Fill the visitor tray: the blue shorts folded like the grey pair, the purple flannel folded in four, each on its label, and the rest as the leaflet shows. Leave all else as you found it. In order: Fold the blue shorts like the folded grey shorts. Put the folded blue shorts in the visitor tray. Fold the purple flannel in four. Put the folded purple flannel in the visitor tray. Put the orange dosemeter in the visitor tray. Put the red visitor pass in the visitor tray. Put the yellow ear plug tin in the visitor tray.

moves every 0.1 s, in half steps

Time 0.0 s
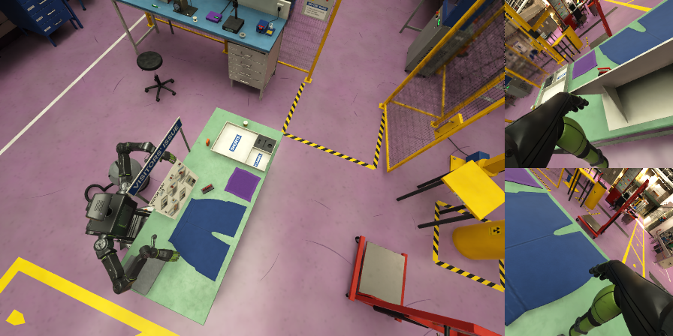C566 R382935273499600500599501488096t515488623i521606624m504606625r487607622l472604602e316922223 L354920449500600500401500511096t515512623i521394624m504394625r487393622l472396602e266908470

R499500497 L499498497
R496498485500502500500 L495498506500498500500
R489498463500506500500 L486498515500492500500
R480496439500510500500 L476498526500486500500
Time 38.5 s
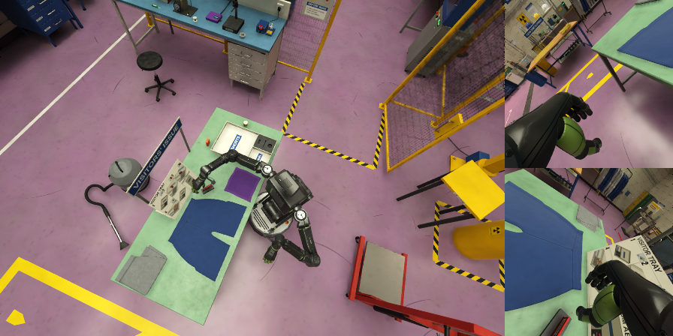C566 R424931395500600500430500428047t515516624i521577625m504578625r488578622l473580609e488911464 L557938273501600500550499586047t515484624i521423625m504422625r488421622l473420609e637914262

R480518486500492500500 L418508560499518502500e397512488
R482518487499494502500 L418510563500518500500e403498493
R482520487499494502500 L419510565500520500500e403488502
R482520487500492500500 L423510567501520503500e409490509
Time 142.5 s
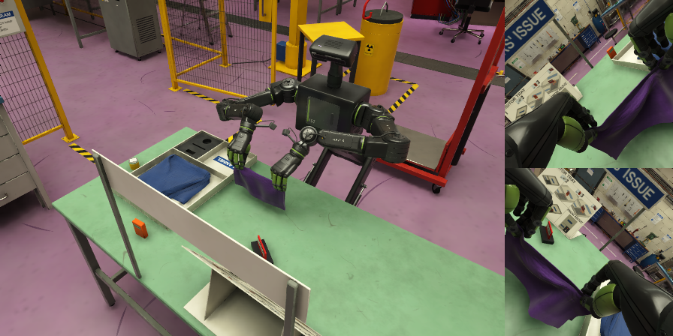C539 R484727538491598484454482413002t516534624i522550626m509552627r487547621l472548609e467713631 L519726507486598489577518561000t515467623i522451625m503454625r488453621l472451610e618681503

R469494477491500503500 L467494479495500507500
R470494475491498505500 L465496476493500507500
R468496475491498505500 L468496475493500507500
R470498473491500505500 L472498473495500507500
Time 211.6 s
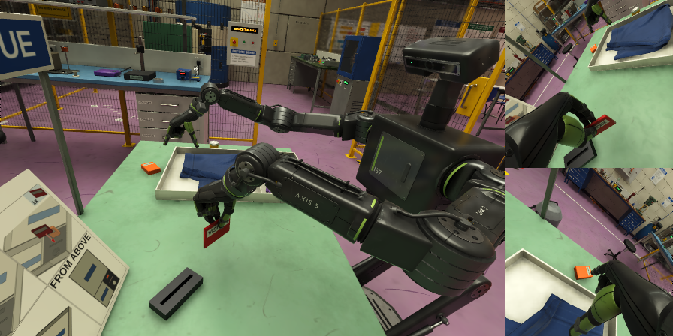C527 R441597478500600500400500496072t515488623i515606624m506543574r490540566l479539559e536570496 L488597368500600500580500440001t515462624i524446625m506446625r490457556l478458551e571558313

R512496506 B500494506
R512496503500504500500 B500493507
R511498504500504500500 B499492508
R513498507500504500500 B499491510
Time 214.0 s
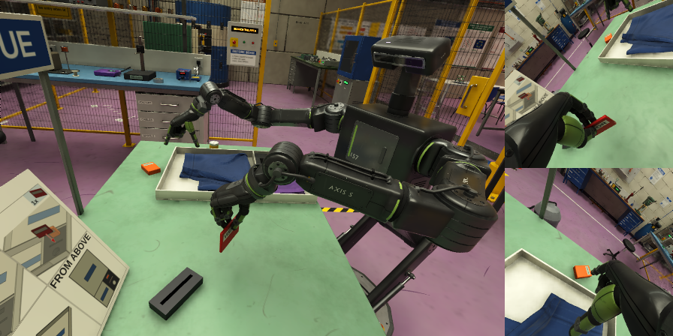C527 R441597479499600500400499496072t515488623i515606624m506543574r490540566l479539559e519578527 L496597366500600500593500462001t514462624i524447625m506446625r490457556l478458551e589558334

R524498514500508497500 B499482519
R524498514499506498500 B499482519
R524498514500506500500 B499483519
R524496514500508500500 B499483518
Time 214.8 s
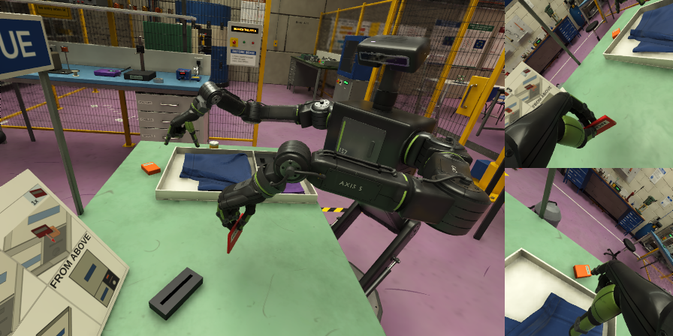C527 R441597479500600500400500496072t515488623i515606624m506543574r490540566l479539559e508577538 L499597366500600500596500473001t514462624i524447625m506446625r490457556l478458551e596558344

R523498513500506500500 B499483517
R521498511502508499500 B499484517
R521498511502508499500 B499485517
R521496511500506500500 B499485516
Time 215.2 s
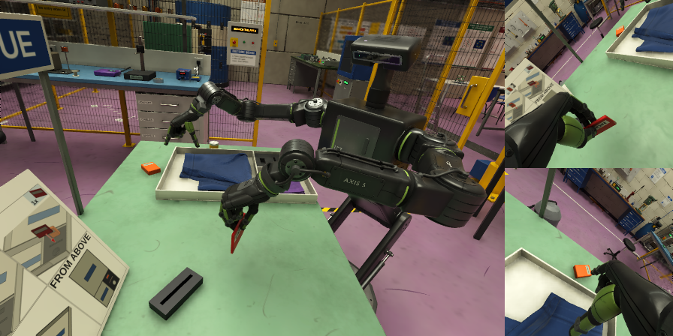C527 R441597479500600500400500497072t515488623i515606624m506543574r490540566l479539559e502577541 L501597366500600500597500478001t514462624i524447625m506446625r490457556l478458551e598558349

R521496511500506500500 B499485515
R520496512500506500500 B499486515
R518498514500506500500 B499486515
R519498511500506500500 B499487514
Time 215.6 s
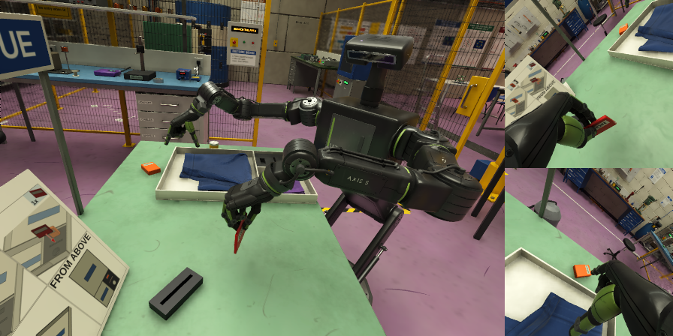C527 R441597479500600500400500497072t515488623i515606624m506543574r490540566l479539559e497577544 L502597367500600500598500482001t514462624i524447625m506446625r490457556l478458551e600558354

R517498509500504500500 B499488513
R517496509500504500500 B499488513
R517496509500504500500 B499488512
R515498509500506500500 B499489511
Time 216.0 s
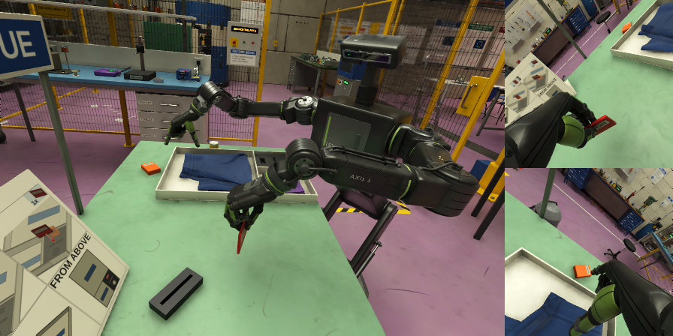C527 R441597479500600500400500496072t515488623i515606624m506543574r490540566l479539559e493576547 L503597367500600500599500486001t514462624i524447625m506446625r490457556l478458551e602558358

R515498509 B499490510
R513496507500504500500 B499491510
R512496506500504500500 Lt503484494m500508496 B500492509
R512496506 B500493508
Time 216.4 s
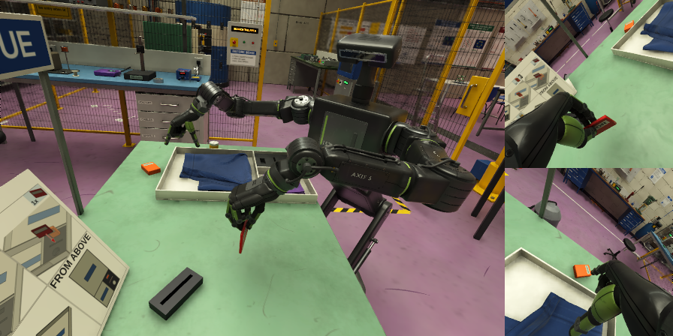C527 R441597479500600500400500496072t515488623i515606624m506543574r490540566l479539559e489576548 L504597367500600500599500488001t515462624i524447625m506446625r490457556l478458551e603558361

R511498504500502500500 B500494507
R509498505500504500500 B499494506
R509496505 B499495505
R508496504 B500495505
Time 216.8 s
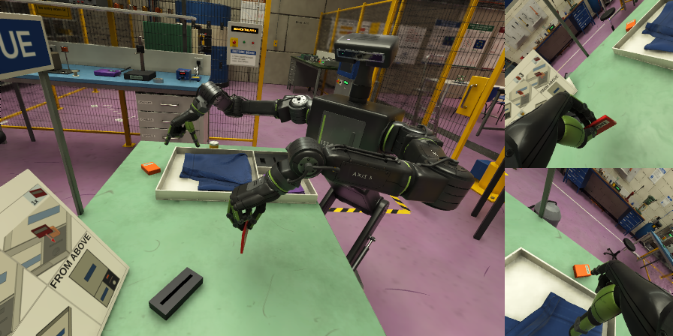C527 R441597479500600500400500497072t515488623i515606624m506543574r490540566l479539559e487575549 L505597367500600500600500490001t515462624i524447625m507446625r490457556l478458551e604558363

R507498502 B500496504
R506498501500502500500 B500497503
hold
hold
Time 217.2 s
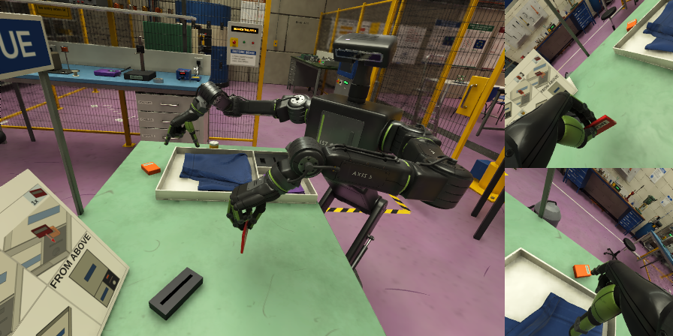C527 R441597479500600500400500497072t515488623i515606624m506543574r490540566l479539559e485575550 L505597367500600500600500491001t515462624i524447625m507446625r490457556l478458551e604558364

hold
L503498500
hold
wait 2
R490496503497494500500t500510502i500493502
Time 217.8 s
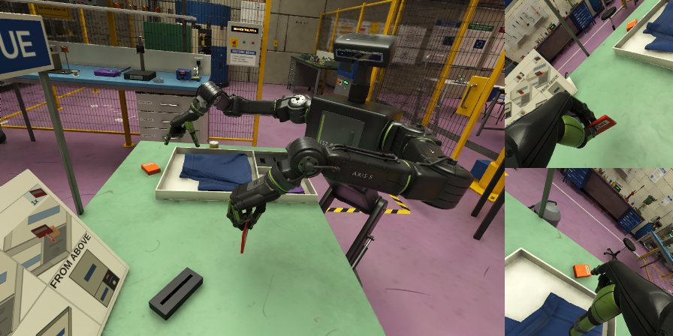C527 R441597479500600500400500497072t515488623i515606624m506543574r490540566l479539559e485575550 L505597367500600500600500491001t515462624i524447625m507446625r490457556l478458551e604558364

R475498507493486498500t500513501i500489501
R460500511488482497500t500514501i500488501
R454500513486478498500i500495500
R451502512486476498500i500495500
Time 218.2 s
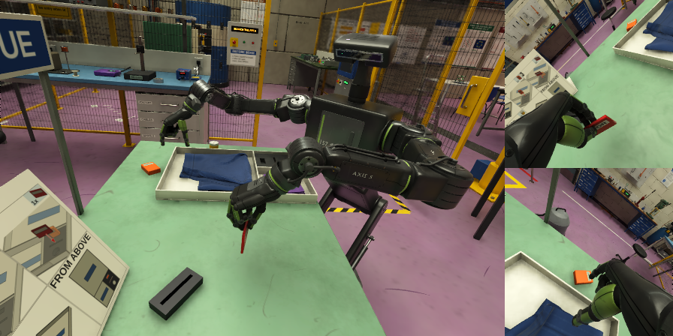C527 R433598481503600492401501484050t515504626i516593625m506543574r490540566l479539559e488574554 L505597367500600500600500491001t515462624i524447625m507446625r490457556l478458551e604558364

R453504511486476498500t500495499i500497500
R455506510485476497500t500499500i500491500m500500499r500500499l500501499
R457504510485476497500t500501500i500499500m501500500r499500500l500501500
R459508509486476498500t500506500i500495500m500500499
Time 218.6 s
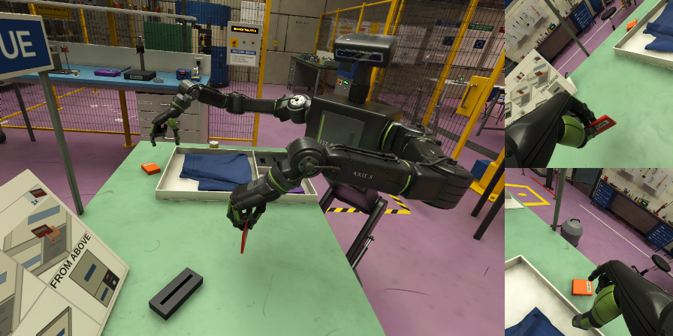C527 R423599483508598483406502466048t515502625i516587625m506543574r490540565l479539559e489574556 L505597367500600500600500491001t515462624i524447625m507446625r490457556l478458551e604558364

R461510508486476498500t500513500i500490500m500500497r500500497l500500498
R462516509485476494500t500500499i500502500m499500500r500500501l500499500
R463524508485476491500m500500501
R464532505485478491500r500500502
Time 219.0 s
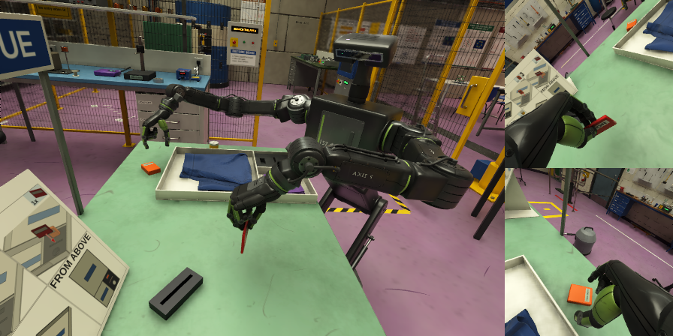C527 R414603484517595474414501450044t515507624i515587626m506543573r490540566l478539559e487577551 L505597367500600500600500491001t515462624i524447625m507446625r490457556l478458551e604558364

R466538506487478493500
R469542506487480493500
R474540505488482494500
R482534503491486495500
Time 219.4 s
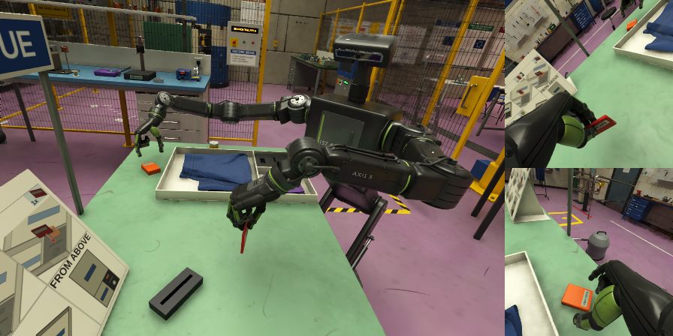C527 R407612485527591468422501437047t515504624i515589625m506544574r490540566l478539559e483581540 L505597367500600500600500491001t515462624i524447625m507446625r490457556l478458551e604558364

R490526503495490496500
R496512501496494498500
hold
hold
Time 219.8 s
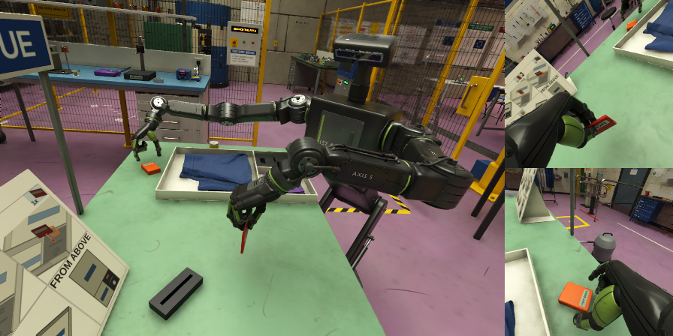C527 R405616485531589466426500433047t515504624i515589625m506544574r490540566l478539559e481580533 L505597367500600500600500491001t515462624i524447625m507446625r490457556l478458551e604558364

hold
R504498502
Rt500503500
R502502499501500502500t500508500i500495500r500500499
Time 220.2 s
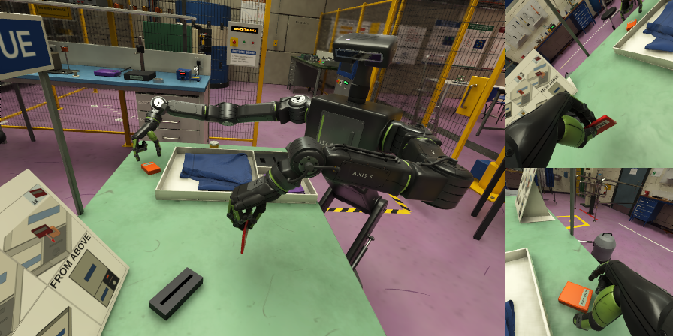C527 R405616485531589466426500433047t515504624i515589625m506544574r490540566l478539559e481580533 L505597367500600500600500491001t515462624i524447625m507446625r490457556l478458551e604558364

R500508497t500503500i500498500r500501500
R499514498500498500500t500506500i500494500r500500499
R499518498t500498500i500501500r500500501 Lt504483494i497510496
R502518499500498500500
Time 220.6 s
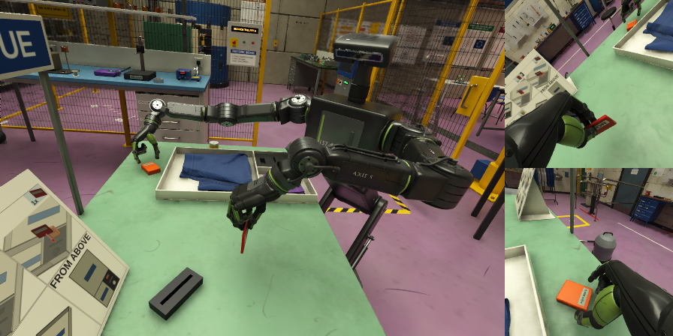C527 R405619485531589466426500432039t515510624i516584626m506544574r490540566l478539559e480580530 L505597367500600500600500491001t515462624i524446625m507446625r490457556l478458551e604558364

R503520500
R503520500499500498500
R503518500498500497500
R503512500
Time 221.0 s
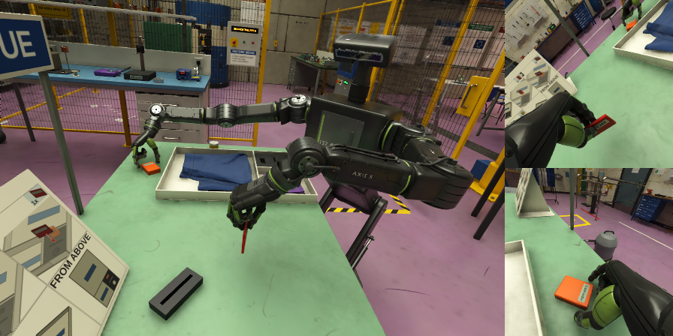C527 R404624485532588466427500432043t515507624i515587625m506544574r490540566l478539559e479579526 L505597367500600500600500491001t515462624i523446625m507446625r490457556l478458551e604558364

R504508499499500498500
hold
hold
hold
hold
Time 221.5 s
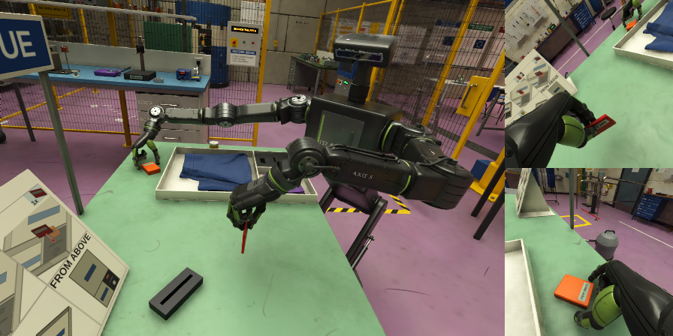C527 R404626485533588465427501432043t515507624i515587625m506544574r490540566l478539559e479578524 L505597367500600500600500491001t515462624i523446625m507446625r490457556l478458551e604558364

Rt500506500i500495500
hold
hold
Rt500504500i500495500 Lt502484494
Rt500503500i500495500
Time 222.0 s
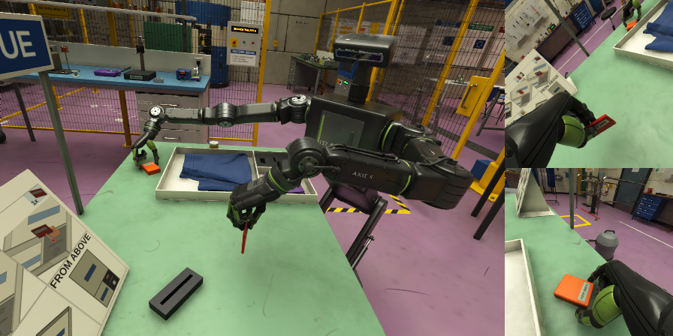C527 R404626485533588465427501432034t515513624i515581626m506544574r490540566l478539559e479578524 L505597367500600500600500491001t515462624i523446625m507446625r490457556l478458551e604558364

Rt500503500i500495500
Rt500504500i500495500
Rt500500501i500499500
Rt500503500i500497500m500500499r500500498l501501499
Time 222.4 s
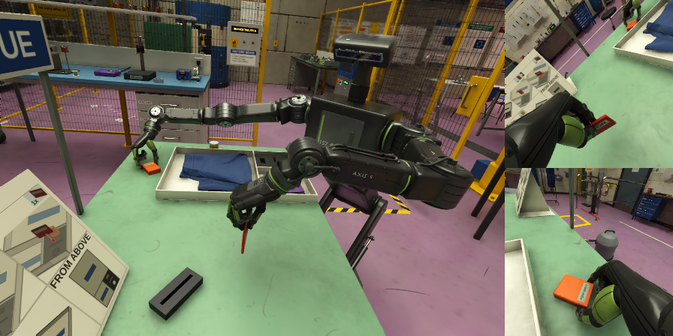C527 R404626485533588465427501432031t515515625i515578626m506544574r490540566l478539559e479578524 L505597367500600500600500491001t515462624i523446625m507446625r490457556l478458551e604558364

Rm500500497r500500497l501501498
Rt500504499i500496499
Rt500504499i500495499m500500497r500500497l500500498
Rr500501498
Rt500504500i500496500r500501498
Rm500500499
hold
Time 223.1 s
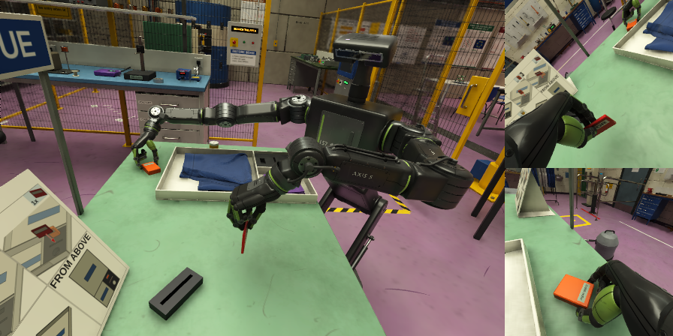C527 R404626485533588465427501432030t515515624i515577625m506544570r490541562l479539556e479578524 L505597367500600500600500491001t515462624i523446625m507446625r490457556l478458551e604558364

R507496499
hold
hold
hold
R504492499
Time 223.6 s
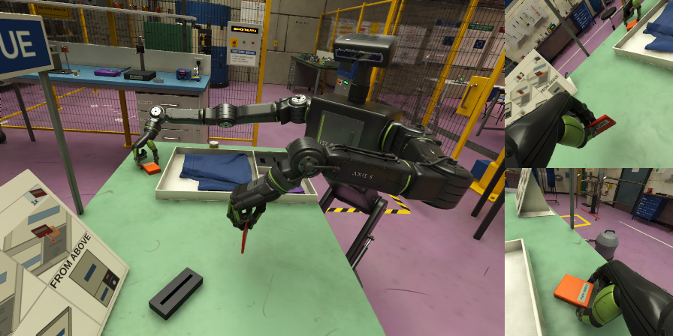C527 R405626485533588465427501432030t515515624i515577626m506544569r490541562l479539556e479579525 L505597367500600500600500491001t515462624i523446625m507446625r490457556l478458551e604558364

R504490499
R506486498
R508482497
R508480497
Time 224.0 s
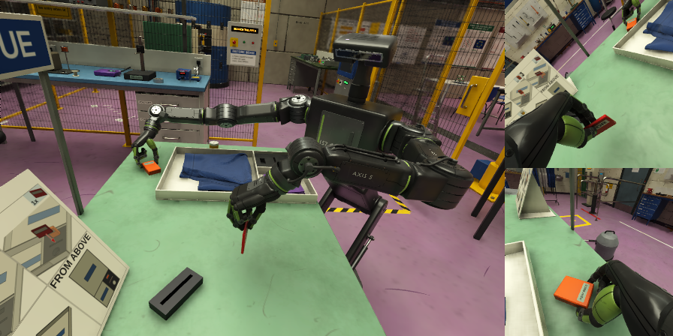C527 R405624484533588465427501432030t515515624i515577626m506544569r490541562l479539556e480580527 L505597367500600500600500491001t515462624i523446625m507446625r490457556l478458551e604558364

R509478495
R511478494498500501500
R512478493
R511478491
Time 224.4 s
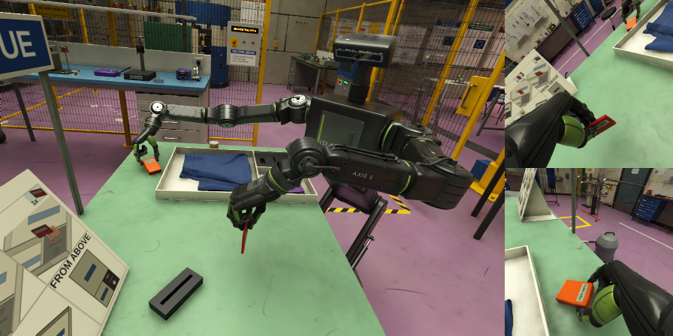C527 R406620483532588465427500432030t515515624i515577626m506544569r490541562l479539556e481581530 L505597367500600500600500491001t515462624i523446625m507446625r490457556l478458551e604558364

R513480490
R513482490
R513484490
R513486490
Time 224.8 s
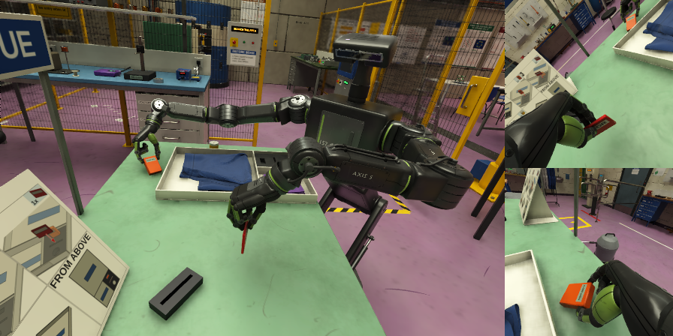C527 R408617481532588465427500432030t515515624i515577626m506544569r490541562l479539556e481582533 L505597367500600500600500491001t515462624i523446625m507446625r490457556l478458551e604558364

R512488493
R508492497
hold
R504496499
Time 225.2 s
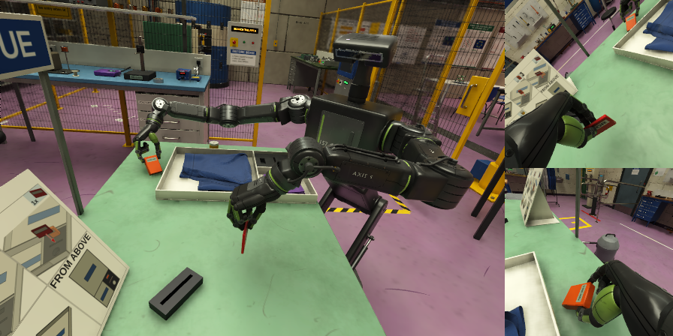C527 R409616480532588465427500432030t515515624i515577626m506544569r490541562l479539556e482583534 L505597367500600500600500491001t515462624i523446625m507446625r490457556l478458551e604558364

R504496499
Rt499507499i501494499 Lt503481493i498511496m499509496
Rt500514498i502486498r500500499l500501499 Lt503478491i498512495m499510495
R504494499t501523495i503478495m500500498r500501498l500501498 Lt503477491i497513495m499511495
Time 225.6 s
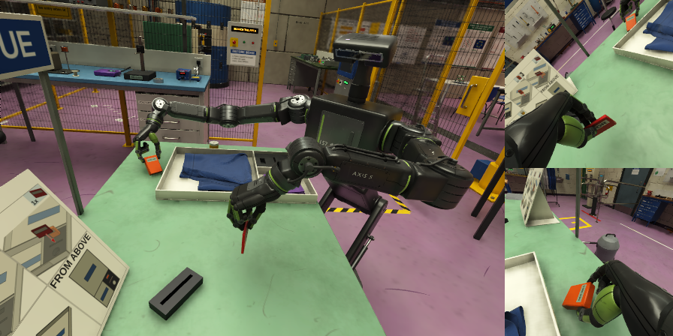C527 R409616480533588465427500432029t514516624i515576625m506544569r490541561l478540556e482583534 L505597367500600500600500491001t515462624i524447625m506446625r490457556l478458551e604558364

R504486499505500504500t502526494i503475494m500500497r500500497l501501498 L506496508m499511494
R506474498509500508500m500500497r500500497l501501498e497486512 L508496514
R508468494513500513500m500500497r500501497l500501498 L513496520500498500500
R511466491515500516500i502475494m500500497l500500498 L514496525
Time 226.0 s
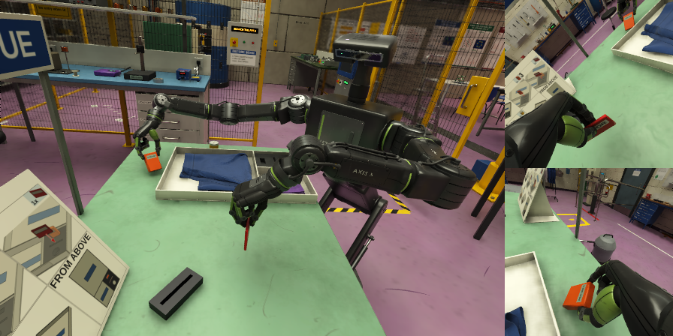C527 R410611479526592471427500432028t514517624i516576625m506544565r490542558l479541553e482581537 L506597371500600500600500492000t515462624i522446626m507446625r490457556l478458551e605558363

R511464491518498517500t503525495m500501498r500501498l500501498 L514496527500498500500
R511464494518498517500 L514496527500498500500
R513460497518500517500 L512496526500496500500
R517456499518500517500 L514494527
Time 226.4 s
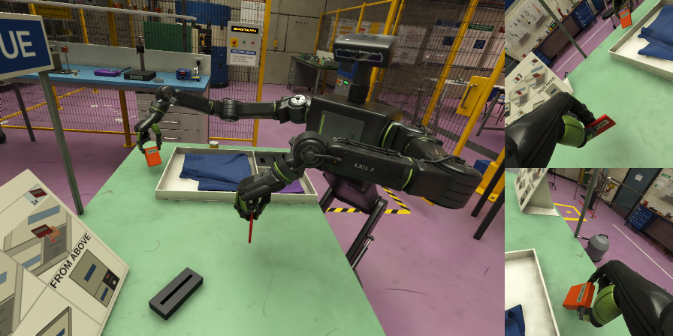C527 R411604479515598485427500432028t514517624i515576625m506545564r490543556l478542551e482578541 L509597376500600500600500494000t515462624i522446626m507446625r490457556l478458551e607557363

R520452502516498518500 L514494527
R524452504516498518500 L514494527500498500500
R526456505518498517500m500501499r499501499 L514496527
R529460505518498517500 L514496527500498500500
